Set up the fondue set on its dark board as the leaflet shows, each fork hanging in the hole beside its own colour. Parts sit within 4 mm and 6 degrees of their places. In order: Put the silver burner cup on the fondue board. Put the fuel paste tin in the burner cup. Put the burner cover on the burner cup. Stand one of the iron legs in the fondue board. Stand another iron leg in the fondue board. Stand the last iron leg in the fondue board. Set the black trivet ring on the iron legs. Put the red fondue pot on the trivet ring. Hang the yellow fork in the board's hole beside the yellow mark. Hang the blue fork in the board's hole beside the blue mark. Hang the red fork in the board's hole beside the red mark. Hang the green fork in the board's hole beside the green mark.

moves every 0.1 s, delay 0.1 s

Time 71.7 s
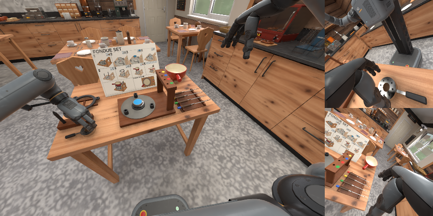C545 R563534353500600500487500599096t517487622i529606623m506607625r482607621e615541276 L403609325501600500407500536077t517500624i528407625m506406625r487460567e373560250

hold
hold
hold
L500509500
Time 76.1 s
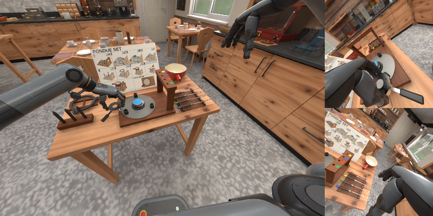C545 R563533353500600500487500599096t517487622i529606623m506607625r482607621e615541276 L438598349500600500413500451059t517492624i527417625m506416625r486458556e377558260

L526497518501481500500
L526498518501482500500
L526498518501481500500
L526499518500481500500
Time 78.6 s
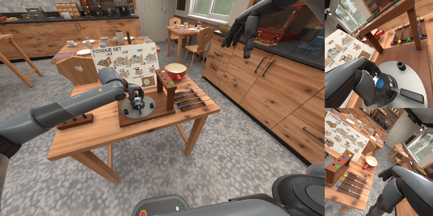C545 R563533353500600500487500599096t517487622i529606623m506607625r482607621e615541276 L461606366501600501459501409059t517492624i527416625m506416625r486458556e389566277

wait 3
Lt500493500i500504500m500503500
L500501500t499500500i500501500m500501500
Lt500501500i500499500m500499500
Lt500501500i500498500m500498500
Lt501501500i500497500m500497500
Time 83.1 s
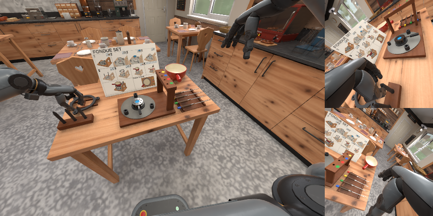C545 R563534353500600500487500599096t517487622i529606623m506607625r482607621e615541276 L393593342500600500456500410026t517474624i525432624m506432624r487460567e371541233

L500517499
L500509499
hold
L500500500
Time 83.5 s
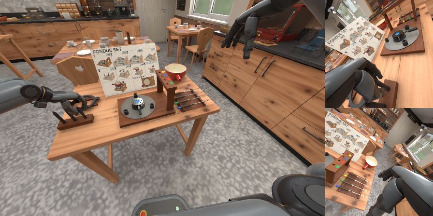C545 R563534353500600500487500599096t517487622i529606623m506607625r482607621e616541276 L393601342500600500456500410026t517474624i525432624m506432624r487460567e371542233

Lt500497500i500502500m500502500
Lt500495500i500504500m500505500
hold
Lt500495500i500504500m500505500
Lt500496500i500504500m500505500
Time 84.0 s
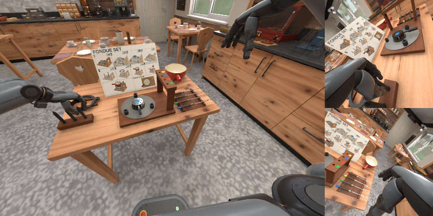C545 R563534353500600500487500599096t517487622i529606623m506607625r482607621e616541276 L393601342500600500456500410017t517470624i525436624m506437624r487460567e371542233

Lt500496500i500504500m500505500
Lt500496500i500504500m500505500
Lt500496500i500504500m500505500
Lt500501500i500504500m500502500
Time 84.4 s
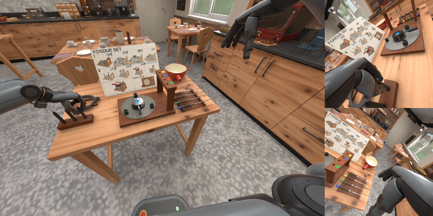C545 R563534353500600500487500599096t517487622i529606623m506607625r482607621e615541276 L393601342500600500456500410008t517466624i525440624m506442625r487460567e371542233

Lt500501500i500505500m500499500
Lt500494499i500501500m500502499
Lt501489497i500501499m500504498r500500497
Lt501490497i500500499
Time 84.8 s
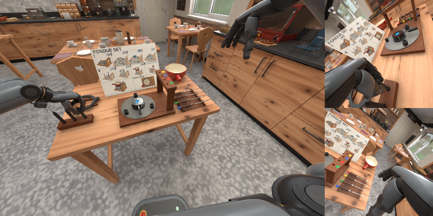C545 R563534353500600500487500599096t517487622i529606623m506607625r482607621e615541276 L393601342500600500456500410007t517466624i524442625m506442625r487460567e371542233

Li500503498
Li500504498m500505498r500500497
Lr500500497
hold
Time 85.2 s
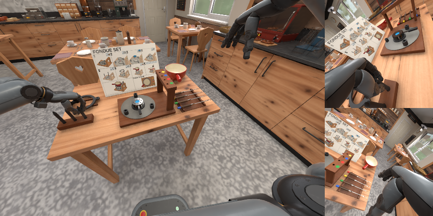C545 R563534353500600500487500599096t517487622i529606623m506607625r482607621e616541276 L393601342500600500456500410006t517464623i525441624m506443625r487460563e371542233

L500498500t501492498r500500497
L500488500
L502477500
L512471503500501500500r500499498
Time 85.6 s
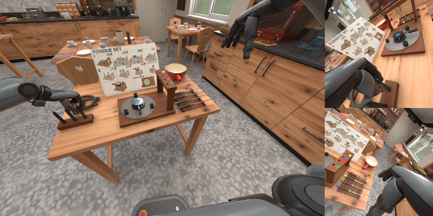C545 R563534353500600500487500599096t517487622i529606623m506607625r482607621e616541275 L393597342500600500456500410005t517464623i525441624m506443625r487460559e371542233

L525471506500502500500
L536478510500503500500t501491497i500504499m500505498r500499498e501504516
L544487512500504500500t501489497i500505499r500499499
L549493512500505500500r500499499
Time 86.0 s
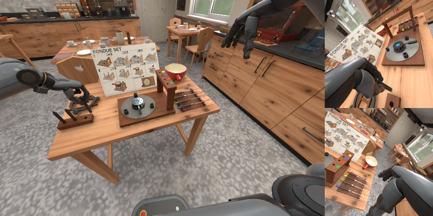C545 R563533353500600500487500599096t517487622i529606623m506607625r482607621e615541276 L405587345500600500453500412005t517464623i525441624m506443625r487458557e371541237

L549495512500504500500m500506497r500499499
L549495512500504500500i500506498
L549495512500505499500
L548495512501505499500
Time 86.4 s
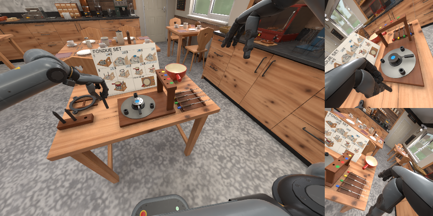C545 R563533353500600500487500599096t517487622i529606623m506607625r482607621e615541276 L427584351500600500447500415005t517464624i525441624m506443624r486457556e373548250

L548496512501504500500
L549495512500504500500e518506537
L549495512500504500500e520504535
L550496512501505500500e523504535
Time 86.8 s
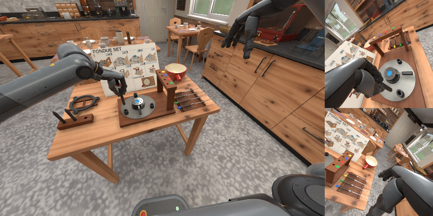C545 R563534353500600500487500599096t517487622i529606623m506607625r482607621e615541276 L449583356500600500441500419005t517464624i525442624m506443624r486457556e379553265

L548497512501505500500
L545498511500504499500
L541500510500504499500
L530504507
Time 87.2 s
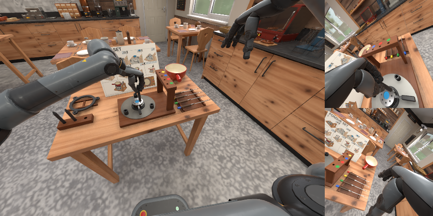C545 R563534353500600500487500599096t517487622i529606623m506607625r482607621e615541276 L469582361500600499436500423005t517464624i525442624m506443624r486457556e390555279

L517507504501501500500
L507505502
L502501500
hold
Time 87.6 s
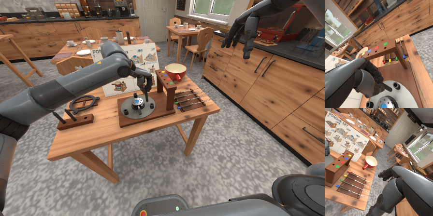C545 R563534353500600500487500599096t517487622i529606623m506607625r482607621e615541276 L476584363500600500435500424005t517464624i525442624m506443624r486457556e396557285

hold
hold
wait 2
L499499499
hold
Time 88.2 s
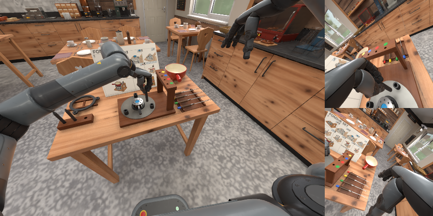C545 R563534353500600500487500599096t517487622i529606623m506607625r482607621e615541276 L476584363500600500435500424005t517464624i525442624m506443624r486457556e396557285

hold
hold
L507502498
L513505497
L515505496501500500500
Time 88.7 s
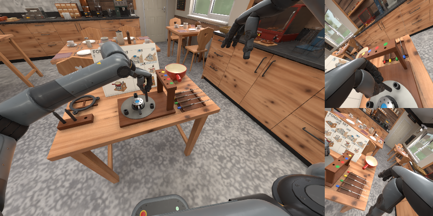C545 R563534353500600500487500599096t517487622i529606623m506607625r482607621e616541276 L477585363500600500435500424005t517464624i525442624m506443624r486457556e396557285

L512504497
L507506498
L502507499
L500509499
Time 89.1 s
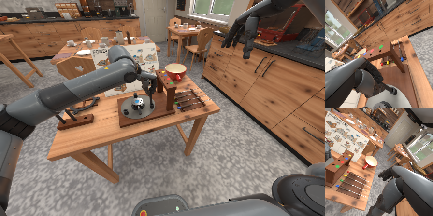C545 R563534353500600500487500599096t517487622i529606623m506607625r482607621e615541276 L482587362500600501435501424005t517464624i525442624m506443624r486457556e398558286

L499509500
hold
L500501500t500489496
hold
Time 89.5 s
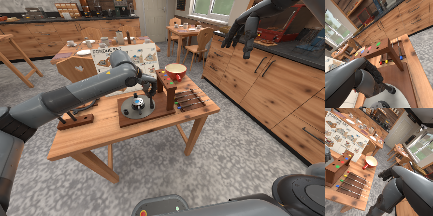C545 R563534353500600500487500599096t517487622i529606623m506607625r482607621e615541276 L482591362500600501435501424005t517464624i525442624m506443624r486457556e397560286

hold
L500504499
L500509499
L500511500
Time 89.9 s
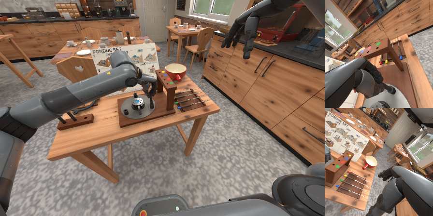C545 R563534353500600500487500599096t517487622i529606623m506607625r482607621e615541276 L482591362500600501435501424005t517464623i525442624m506443624r486457556e397560286

L500509500
L500505500
hold
hold
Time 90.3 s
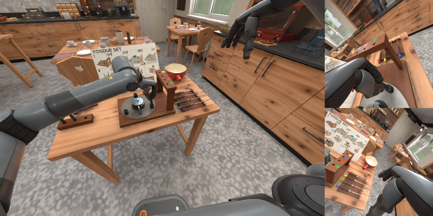C545 R563534353500600500487500599096t517487622i529606623m506607625r482607621e615541276 L482595362500600501435501424005t517464623i525442624m506443624r486457556e397562285

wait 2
Lt500495499i500503499m500503499
Lt500499500i500501500m500501500
Lt500501500i500499500m500499500
Lt500501500i500498500m500498500
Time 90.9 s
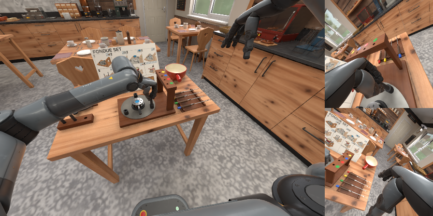C545 R563534353500600500487500599096t517487622i529606623m506607625r482607621e615541276 L482595362500600501435501424007t516465624i525441624m506443625r486457556e397562286

Lt500502500i500497500m500498500
Lt500502500i500497500m500497500
Lt500505500i500495500m500494500r500501504
Li500497500r500501505
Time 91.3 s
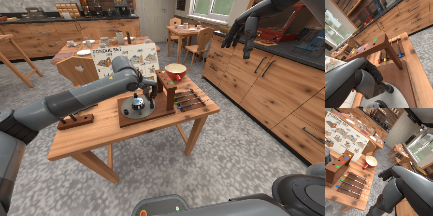C545 R563534353500600500487500599096t517487622i529606623m506607625r482607621e615541276 L482595362500600501435501424012t516467624i525438624m506440625r486457556e397562286

Lr500501505
Lm500499500r500501506
Lr500501505
Lr500501504
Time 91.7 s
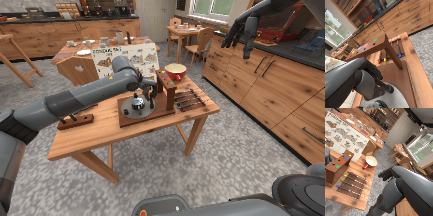C545 R563534353500600500487500599096t517487622i529606623m506607625r482607621e615541276 L482595362500600501435501424019t516471624i525436624m506435625r487459563e397562286

hold
Lr500500501
Lt501500500r500500501
L500494500e499495500
L500484500e499489501
